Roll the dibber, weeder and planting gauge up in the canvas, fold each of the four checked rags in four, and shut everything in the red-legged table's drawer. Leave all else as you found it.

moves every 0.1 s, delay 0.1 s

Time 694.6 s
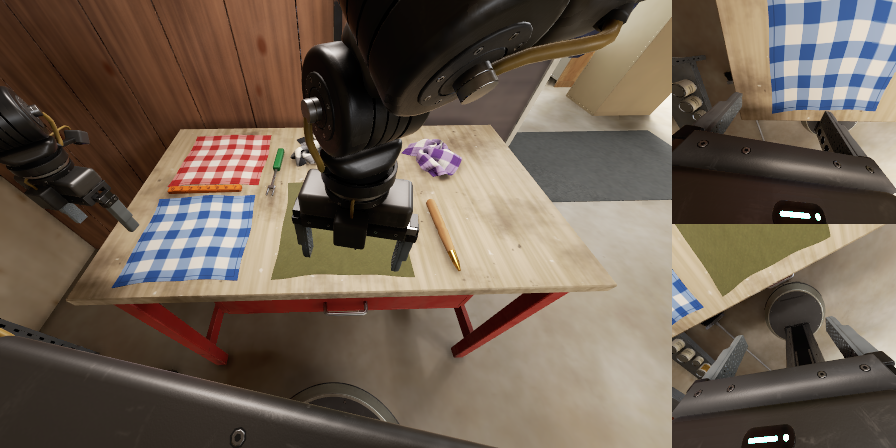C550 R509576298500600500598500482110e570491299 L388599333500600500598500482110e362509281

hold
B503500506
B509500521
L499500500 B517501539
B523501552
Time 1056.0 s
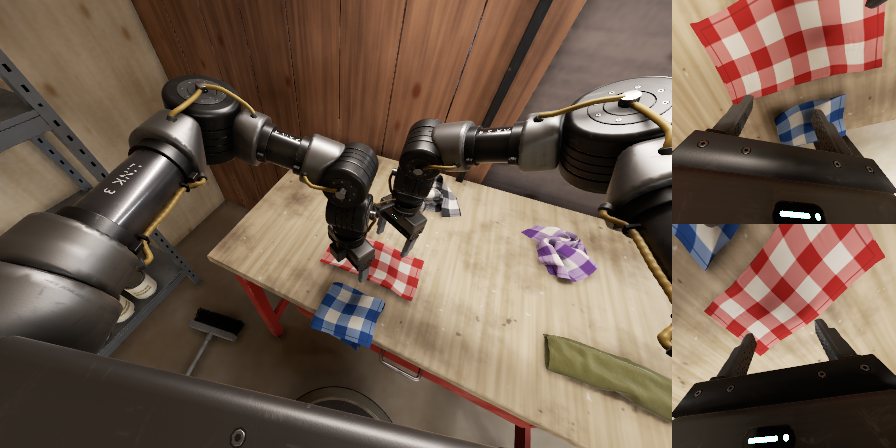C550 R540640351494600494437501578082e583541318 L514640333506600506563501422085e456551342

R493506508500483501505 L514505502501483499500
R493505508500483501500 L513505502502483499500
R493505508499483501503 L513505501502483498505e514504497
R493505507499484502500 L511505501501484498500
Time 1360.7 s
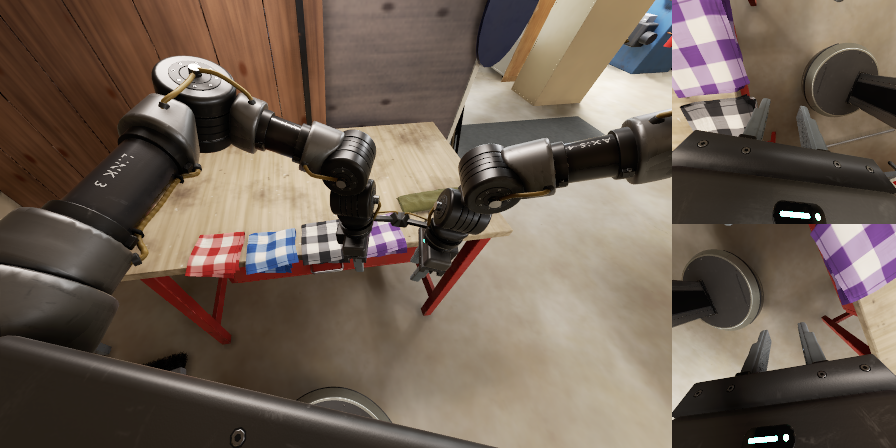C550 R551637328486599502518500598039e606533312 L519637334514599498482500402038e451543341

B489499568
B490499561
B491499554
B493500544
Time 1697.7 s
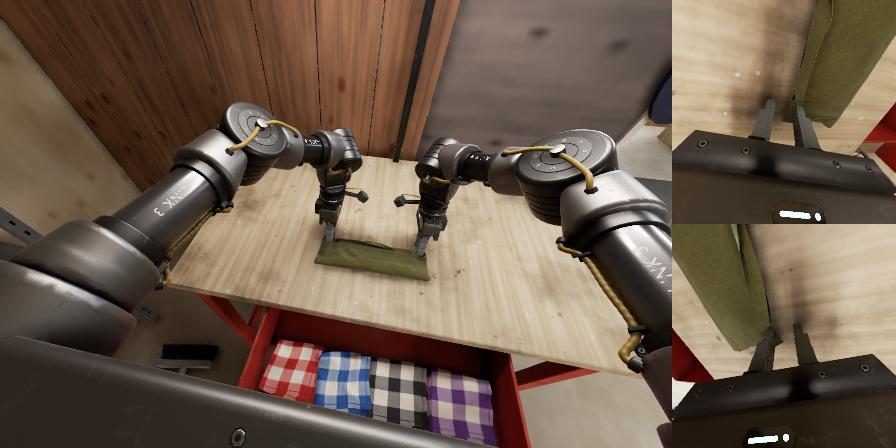C550 R564656356496598479518522596026e584557319 L500656368496598479482478404026e466557340

R502501508505500499500 L502502508505500499500
R501501509506501499503 L502502509505500498503
R502501510506501499500 L502502510506500499500
R502502510505500499500 L501501511506500499500
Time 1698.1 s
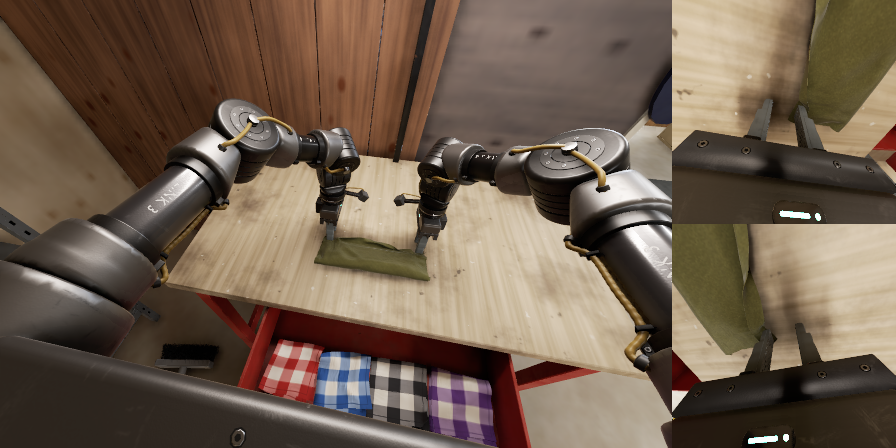C550 R565657360497599486519514597032e586556318 L500657371498599486482485403032e464557340

R502502511505499499500 L502501511505500499500
R502501511505500499506 L502501511505500499506
R502498510505500499500 L502499509505500499500
R502494507505500499510 L501494508504500499511
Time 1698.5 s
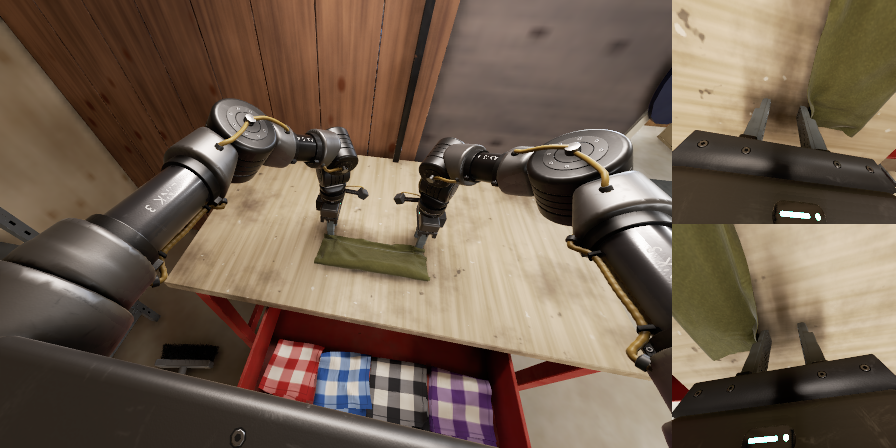C550 R566657364499600493519507598038e586556318 L501657376499600493482493402038e464557341

R501488502504500499500 L500487504503500499500
R500483498503500500511 L499482500503500499510
R499480495502500500500 L498480495503500500500
R499481492502500500514 L498482491502500500515
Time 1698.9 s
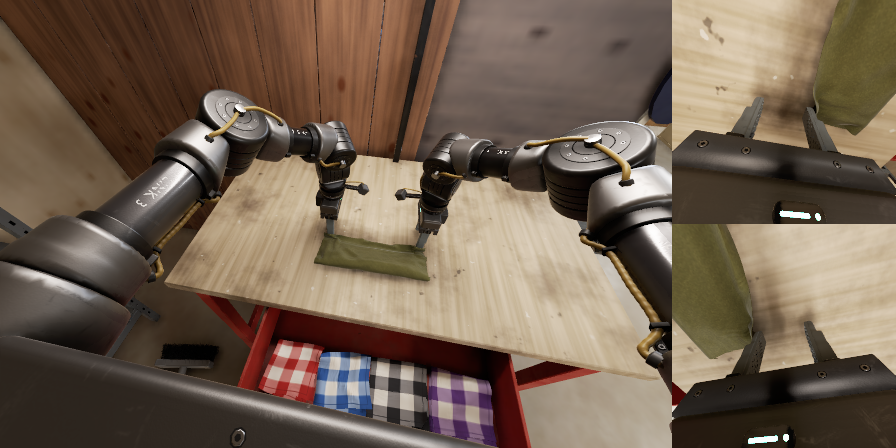C550 R566652365500600498518502598059e591551317 L501652377500600498482498402059e459552342

R498486486 L497486486
R497491480500500500516 L495491480500500500516
R495495474 L494495475500500500500
R495497471500500500517 L494497472500500500516
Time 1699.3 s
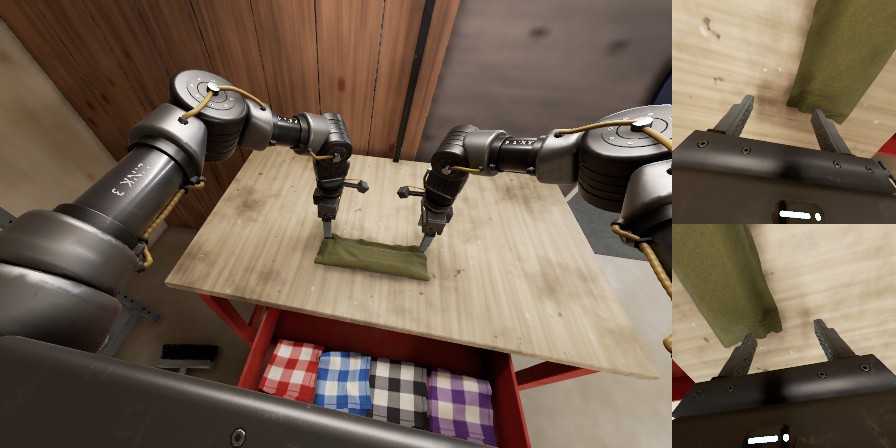C550 R565647359500600500518500598089e598547315 L499647370500600500482500402089e452547343

R494498472 L494498473e486493501
R495498474500500500505 L494498475500500500505
R497499480 L496499480
R498500487 L497500487
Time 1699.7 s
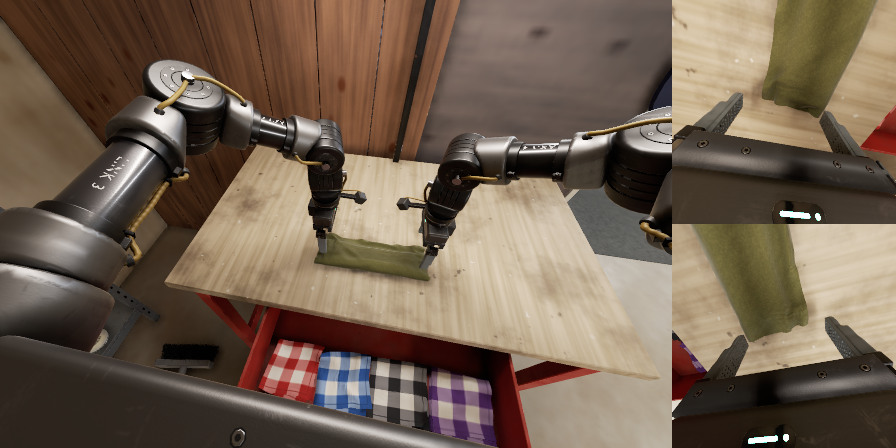C550 R563646348500600500518500598108e604545313 L497646360500600500482500402108e446545343

R499500494 L499500493
R499500498
L500500500
hold
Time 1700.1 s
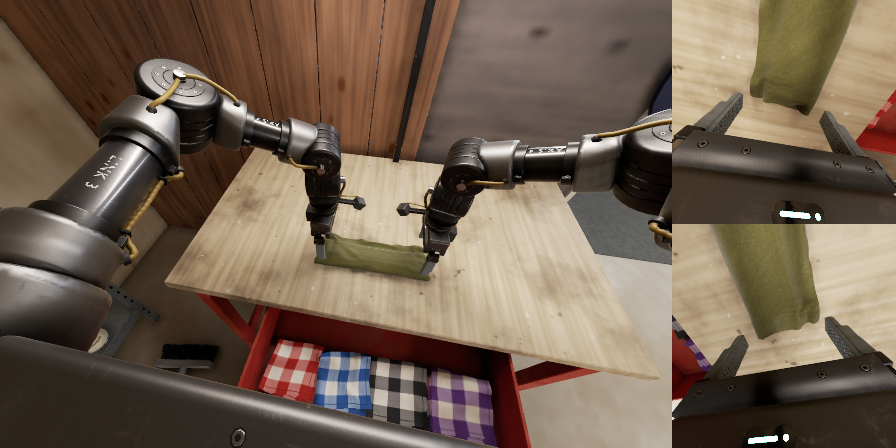C550 R562646345500600500518500598108e604545313 L497646357500600500482500402108e446545343

hold
R500502499 L499502500
R500504499 L499504499
R501507498 L498507499
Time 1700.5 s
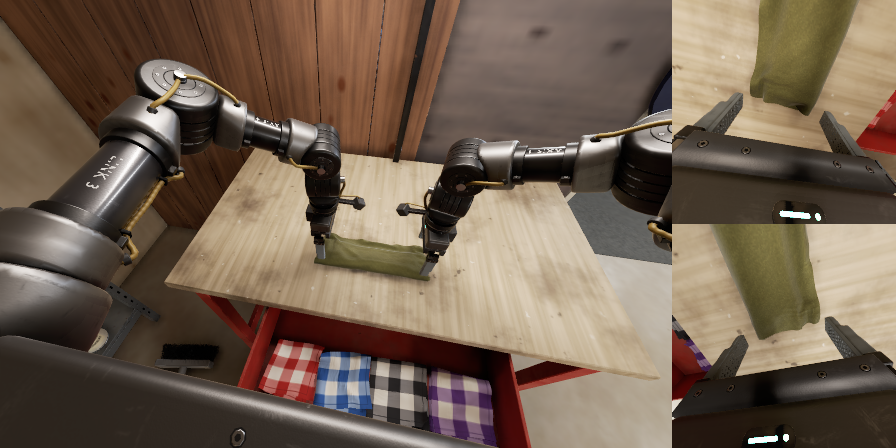C550 R562646345500600500518500598108e604546313 L496646357500600500482500402108e446545343

R502510498 L498510498
R502512497 L497512498
R501513498 L498513498
R501512498 L498512498
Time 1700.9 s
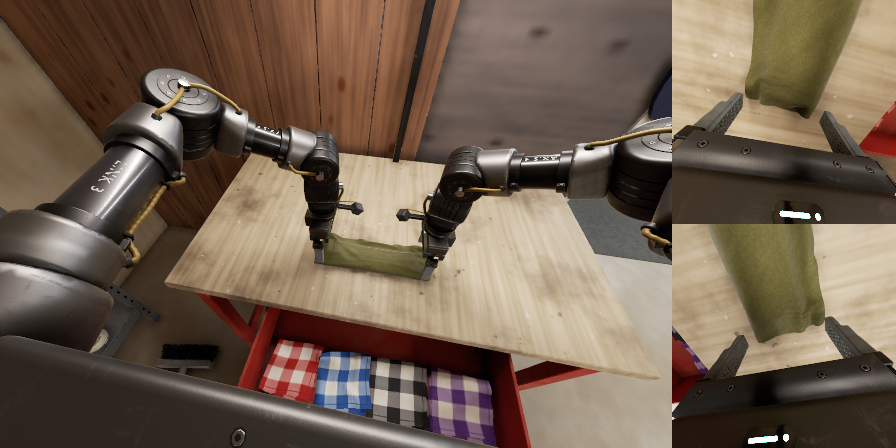C550 R563651344500600500518500598108e605549313 L495651356500600500482500402108e445549344

R500511499 L499511499
R500509499 L499509499
R500509499 L500509499
R500508500 L500509500
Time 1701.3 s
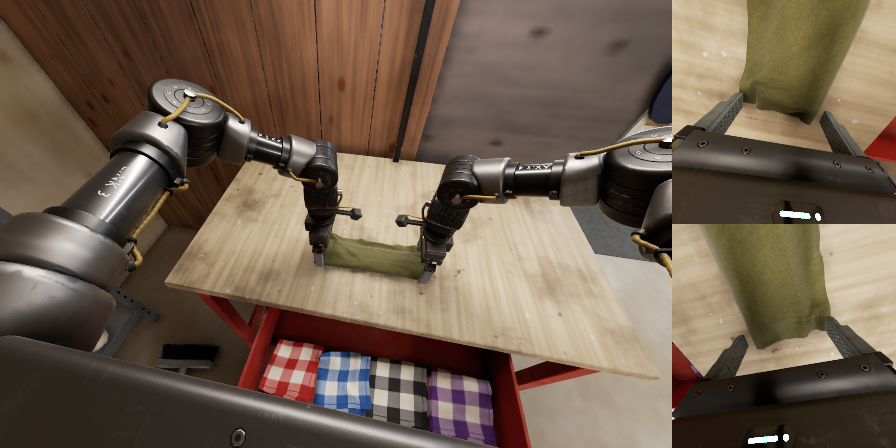C550 R563655344500600500518500598108e604553313 L495655356500600500482500402108e445552344

R500508500 L500508500
R500507500 L500506500
R500506499 L500506500
R500504500 L500505500
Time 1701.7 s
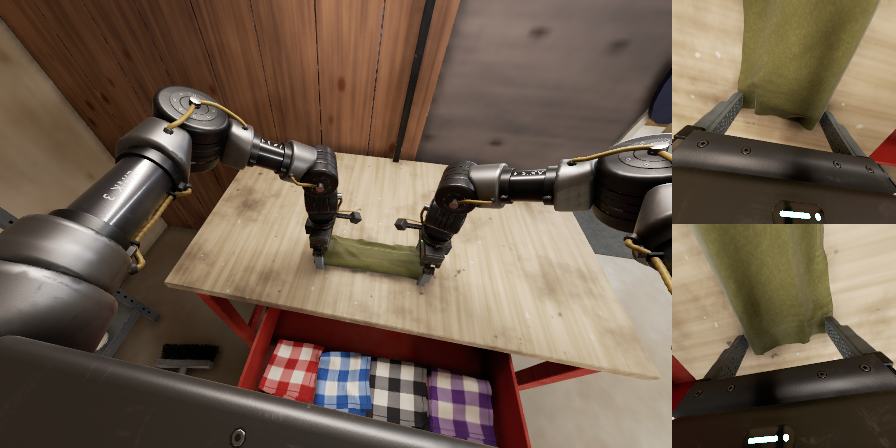C550 R563658344500600500518500598108e604555313 L495658356500600500482500402108e446554343

R500503500
hold
hold
R500502498499500500496 L500502498499500500496
R499502497499500500490 L499502497499500500490
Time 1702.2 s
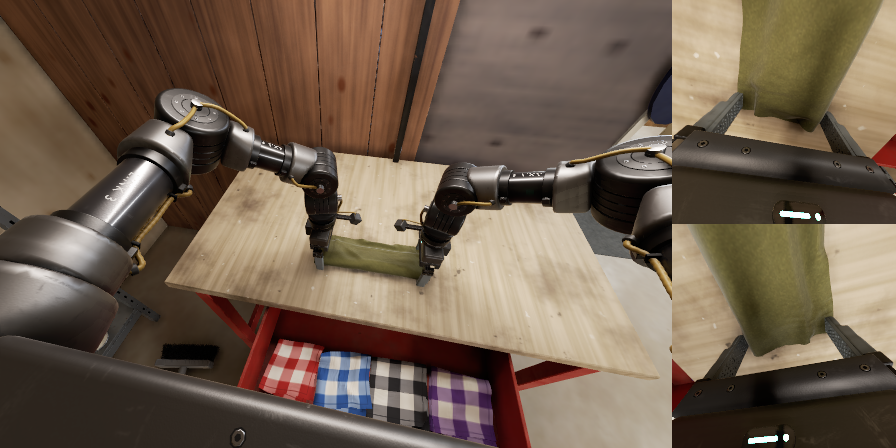C550 R563659344500600501518499598108e604555313 L495659357500600501482501402108e446555344

R499502496 L499502496
R499502496499500500486 L499502496499500500493
R500502496 L499502496
R500502496499500500494 L499502496499500501494
